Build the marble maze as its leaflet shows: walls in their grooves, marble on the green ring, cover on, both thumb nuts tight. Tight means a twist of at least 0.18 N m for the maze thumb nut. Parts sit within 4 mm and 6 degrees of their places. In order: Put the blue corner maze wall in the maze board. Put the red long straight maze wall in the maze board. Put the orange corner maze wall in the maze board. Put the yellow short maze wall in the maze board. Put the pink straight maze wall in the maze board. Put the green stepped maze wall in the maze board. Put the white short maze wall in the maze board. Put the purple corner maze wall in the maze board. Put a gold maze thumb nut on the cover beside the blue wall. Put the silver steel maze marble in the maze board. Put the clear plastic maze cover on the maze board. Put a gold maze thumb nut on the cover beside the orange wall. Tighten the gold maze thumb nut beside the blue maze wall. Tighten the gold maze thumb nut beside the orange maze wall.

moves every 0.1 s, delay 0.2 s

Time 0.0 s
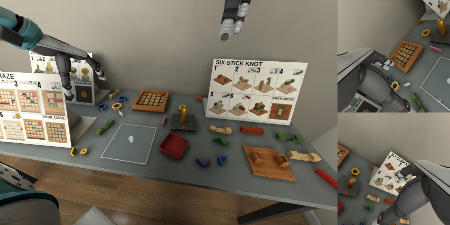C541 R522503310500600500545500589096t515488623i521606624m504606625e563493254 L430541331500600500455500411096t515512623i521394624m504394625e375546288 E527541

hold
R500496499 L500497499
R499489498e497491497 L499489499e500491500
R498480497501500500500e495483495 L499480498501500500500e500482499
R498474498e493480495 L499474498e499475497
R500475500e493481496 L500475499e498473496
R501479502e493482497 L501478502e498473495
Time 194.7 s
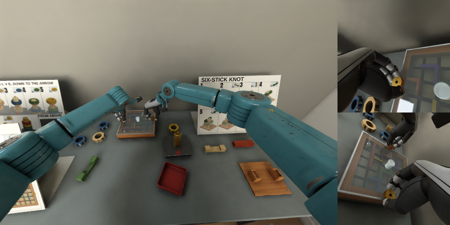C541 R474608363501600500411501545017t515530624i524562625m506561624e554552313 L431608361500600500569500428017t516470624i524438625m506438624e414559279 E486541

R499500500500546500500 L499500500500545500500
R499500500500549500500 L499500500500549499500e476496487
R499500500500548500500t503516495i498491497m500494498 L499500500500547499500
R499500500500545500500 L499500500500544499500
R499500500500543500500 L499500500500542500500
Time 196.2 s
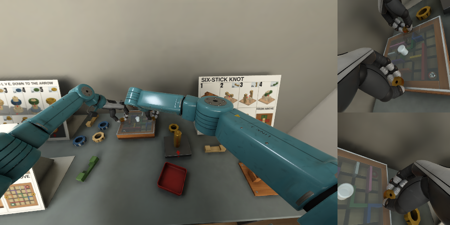C541 R474608363500600500549500587017t515530624i524562625m506562624e527553308 L431608360500600500424500435017t515470624i524437625m506437625e406557276 E486541

hold
hold
Rt503514496
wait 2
Rt502509498i499494498m500496498 Lt499493498i499504499m500503499
Rt501502500i500499500m500499500 L500499500500499500500t500498500i500501500m500501500
R499500500500499500500t500499500i500501500m500501500 Lt500501500i500499500m500499500
R499500499500496500500t500499500i500501500m500502500 L499499500500497500500t500501500i500499500m500499500
R499501500500482500500t500498500i500502500m500502500 L499500500499482501500t500502500i500498500m500498500
R500501500499467500500t500498500i500502500m500502500 L499500500499467501500t500502500i500498500m500497500
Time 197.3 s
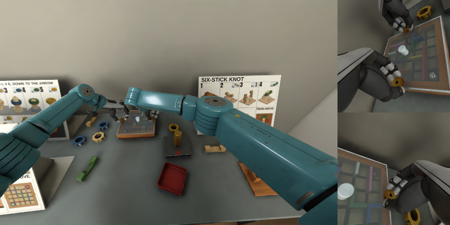C541 R473608363500600500548500587020t514529624i524564626m506563625e527553308 L431608360500600500425500434020t515471624i524436625m506436625e406557276 E486541

R501500500499460500500t500494500i500507500m500505500 L500500499500460500500t500505500i500495500m500494500
R501500500500459500500t501495500m501506500e541497509 L501500499501459499500i499494500
R500500500500458500500 L501500500501458499500i499496500
R501500500499455500500i500501500m501502500 L500500500501454499500
R501500500499451500500e530498502 L500500500500450499500
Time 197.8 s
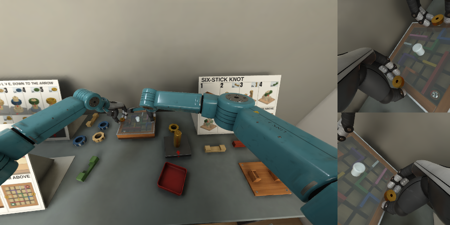C541 R473608363501600500489500599032t515523624i524570626m506570625e543553312 L431608360499600500477499403031t515476624i524430625m506430625e397557271 E486541

R501500501499451501500e521495501 L500500501500450500500
R501500501499455501500 L500499501500455500500
R501500502500460501500 L500500500500459500500
R500500501500461501500 L500501500500460500500
R500500501500460500500 L501501500499459501500
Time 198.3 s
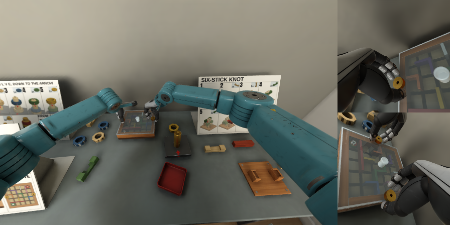C541 R473608363501600500418501558033t515523624i524571626m507571625e555552313 L431608361501600500557500418032t515477624i524429625m506430625e405558275 E486541

R500500501500460500500 L501500500499460501500
R499500499500472501500 L501500499499473500500
L500500498499488500500
hold
hold
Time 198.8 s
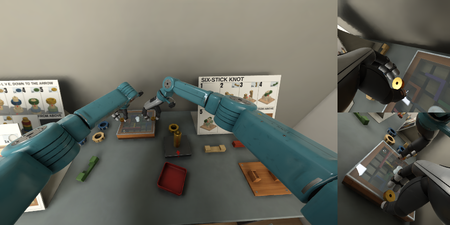C541 R473608363499600500400499502033t515523624i524571626m507571625e544555312 L431608361500600500594500465032t515477624i524429625m506430625e427556283 E486541

hold
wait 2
L501501500
hold
L500501500
hold
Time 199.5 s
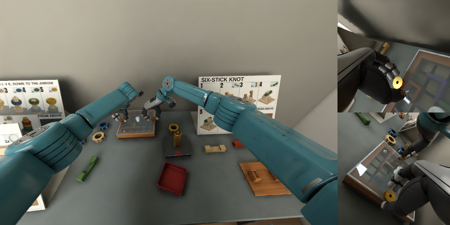C541 R473608363500600500400500502033t515523624i524571626m507571625e544555312 L431608360500600500594500466032t515477624i524429625m506430625e429555283 E486541

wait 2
Rt500504500i500494500m500496500 Lt500495500i500504500m500505500
Rt500505500m500490500 L500500500500501500500i500505500
Ri500494499m500495500 Lt500495500i500505500m500505500
Rt500499500i500495500m500495500 Lt500496500i500505500m500505500
R500500500500501500500t500502500i500498500m499500500 Lt500501500i500505500m500504500
Rt501508498i499496499m500497499 L500500500500501500500t501496499i500501499m500502499
